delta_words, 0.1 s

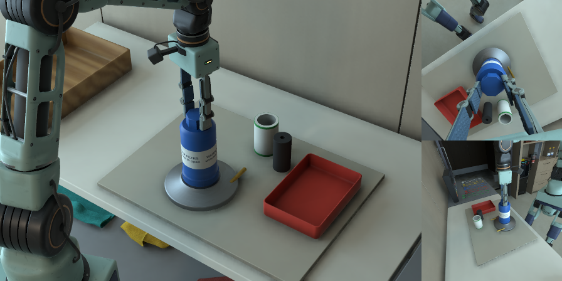R -64 897 1189, -1 100 -1, -61 0 80, 46. Base. Camera 1116, -2 63 77, 100 4 0

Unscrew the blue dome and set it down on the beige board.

R up 1 near 1 ccw 5 close 9 B500500500
